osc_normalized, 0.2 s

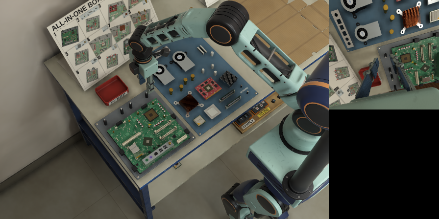R 560 231 88, 0 0 -100, -100 1 0, 40. Base. Camera -184 678 1521, 38 -27 -88, -61 -80 -2

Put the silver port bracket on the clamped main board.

[0.206, -0.223, -0.003, 0.003, 0.006, -0.012, 0.42, 0.000, 0.000, 0.000]
